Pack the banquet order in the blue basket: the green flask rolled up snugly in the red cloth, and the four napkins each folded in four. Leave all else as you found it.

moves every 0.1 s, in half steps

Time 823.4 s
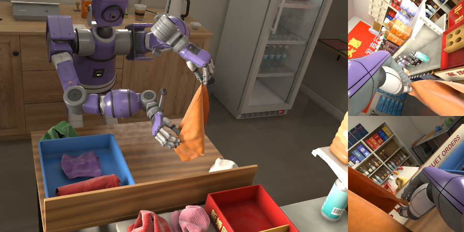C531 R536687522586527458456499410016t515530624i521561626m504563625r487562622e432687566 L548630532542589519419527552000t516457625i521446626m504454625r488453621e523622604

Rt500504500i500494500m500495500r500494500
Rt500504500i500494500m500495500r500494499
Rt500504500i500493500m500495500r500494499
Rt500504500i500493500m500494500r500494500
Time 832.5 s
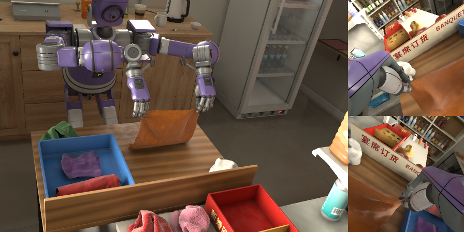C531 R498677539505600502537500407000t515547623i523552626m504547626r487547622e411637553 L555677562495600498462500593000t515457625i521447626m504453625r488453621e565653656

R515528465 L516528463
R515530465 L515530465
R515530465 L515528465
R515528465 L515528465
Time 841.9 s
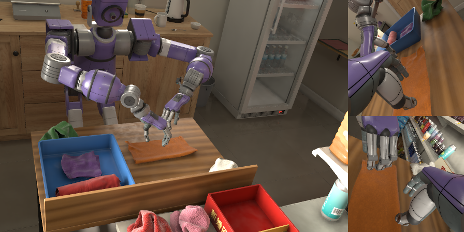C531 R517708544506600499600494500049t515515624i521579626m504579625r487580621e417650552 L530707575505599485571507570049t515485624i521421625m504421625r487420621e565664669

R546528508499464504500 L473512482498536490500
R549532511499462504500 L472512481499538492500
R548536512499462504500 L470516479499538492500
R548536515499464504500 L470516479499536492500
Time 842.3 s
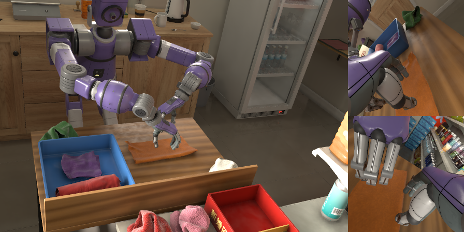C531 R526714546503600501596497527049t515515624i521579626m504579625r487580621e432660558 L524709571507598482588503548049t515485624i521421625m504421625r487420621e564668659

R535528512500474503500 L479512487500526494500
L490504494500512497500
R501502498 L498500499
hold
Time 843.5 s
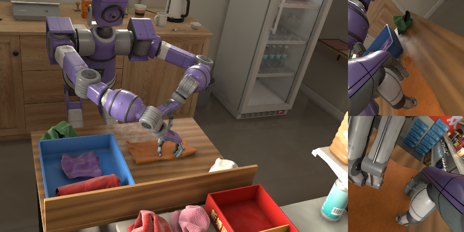C531 R531725547502600501593498537049t515515624i521579626m504579625r487580621e442667565 L521711570508598481593500538049t515485624i521421625m504421625r487420621e563670654

R500510500
hold
hold
Rt500505500i500496500m500496500r500496500
Rt500506500i500495500m500495500r500495500
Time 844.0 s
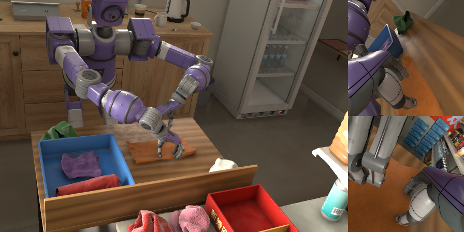C531 R531726547501600501593498537048t515515624i521578626m504578625r487579621e443667565 L521711570508598481593500538049t515485624i521421625m504421625r487420621e563670654

Ri500495500m500495500
Rt500505500i500494500m500495500r500495500
Rt500505500i500494500m500495500r500496500
Ri500494500m500495500r500496500
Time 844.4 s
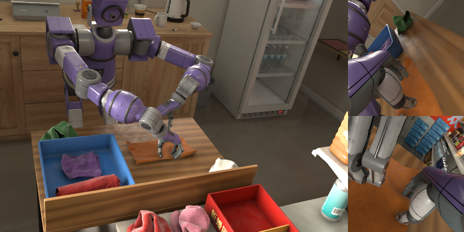C531 R530726547501600501593499537038t515518625i521570626m504572625r487572621e443667565 L521711570508598481593500538049t515485624i521421625m504421625r487420621e563670654

Rt500505500i500494500m500495500r500496500
Rt500506500i500494500m500495500r500496500
Ri500494500m500494500r500496500
Rt501507500i500494500m500494500r500496500
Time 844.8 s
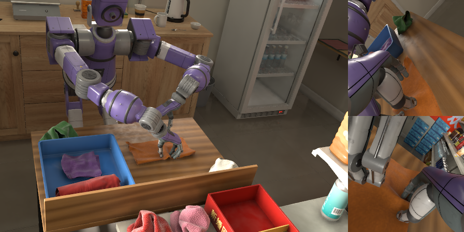C531 R530726547501600501593499537028t514521625i521563626m504565626r487567621e443667565 L521711570508598481593500538049t515485624i521421625m504421625r487420621e563670654

Rt501507500i500494500m500494500r500496500
Rt501507500i500494500m500494500r500496500
Rt500508500i500494500m500494500r500496500
Rt500508500i500493500m500494500r500496500
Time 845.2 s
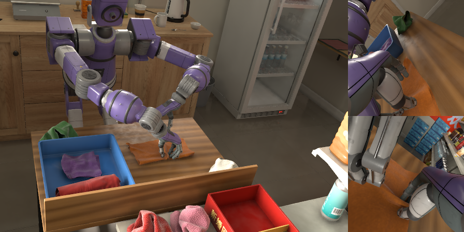C531 R530726547501600501593498537015t515527625i521556626m504557626r487562621e443667565 L521711570508598481593500538049t515485624i521421625m504421625r487420621e563670654

Rt500508499i500493499m500494499r500496500
Rt500508499i500492498m500494499r500496500
Rt501508499m500494499r500496500
Rt501504500m500495500r500496500
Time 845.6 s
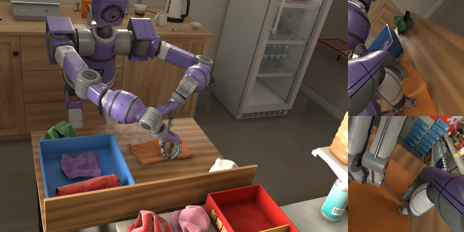C531 R531726547502600501593498537002t514533625i521550625m504551625r487558621e443667565 L521711570508598481593500538049t515485624i521421625m504421625r487420621e563670654

Rt501505499m500499500r500493500
Rt501513496i499493497m501498498r500491500
R500506500t502519494i499489496m501496498
Rt502521493i498488495m501494497
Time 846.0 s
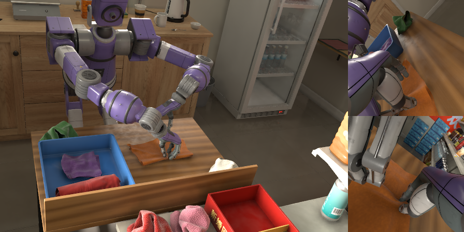C531 R531726547502600501593498537000t515534625i522549625m504550625r487548622e443667565 L521711570508598481593500538049t515485624i521421625m504421625r487420621e563670654

hold
hold
hold
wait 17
R500494500
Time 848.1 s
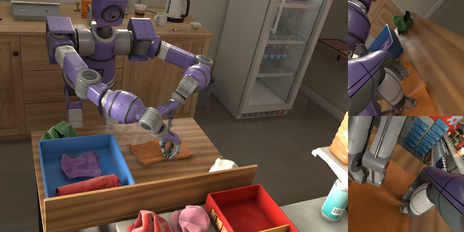C531 R531726547502600501593498537000t513535625i519550625m505549625r487547621e443667565 L521711570508598481593500538049t515485624i521421625m504421625r487420621e563670654

R500484500
R500476500
R500474500
R498474499
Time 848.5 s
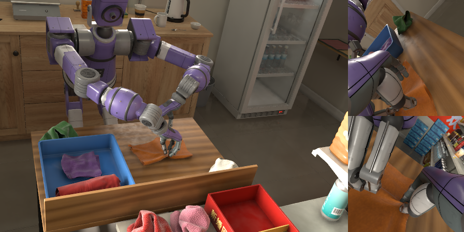C531 R531721547502600501593498537000t513535625i519550625m505549625r487547621e442665564 L521711569508598481593500538049t515485624i521421625m504421625r487420621e563670654

R500472500
R500472500
R500474500
R500474500
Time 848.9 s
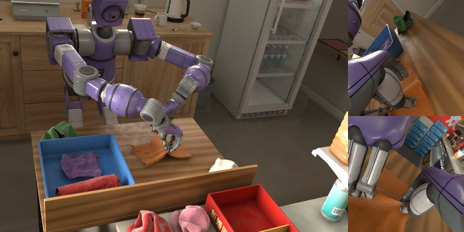C531 R530716547502600501593498537000t513535625i519550625m505549625r487547621e441662563 L521711569508598481593500538049t515485624i521421625m504421625r487420621e563670654

R500474500
R500474500
R500474500
R500474500
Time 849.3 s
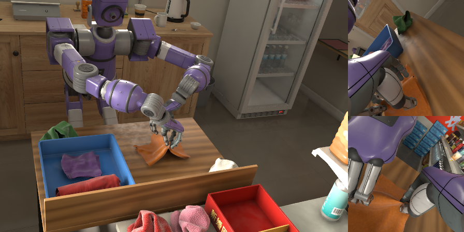C531 R531710547502600501593498537000t513535625i519550625m505549625r487547621e441659563 L521711569508598481593500538049t515485624i521421625m504421625r487420621e563670654

R500474500
R500484500
hold
hold
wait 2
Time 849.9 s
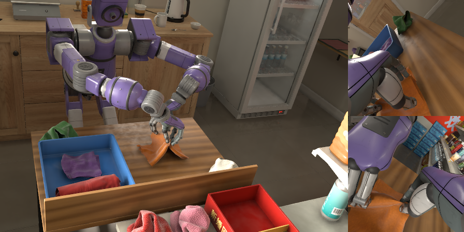C531 R531707547502600501593498537000t513535625i519550625m505549625r487547621e440658562 L521711569508598481593500538049t515485624i521421625m504421625r487420621e563670654

L489494498499500489500t500496500i500503500m500503500r500503500
L478490494500502479500t500494500i500504500m500505500r500505500
L474490493500502473500i500504500r500505500
L474494493501502474500t500496500i500504500m500504500r500505500
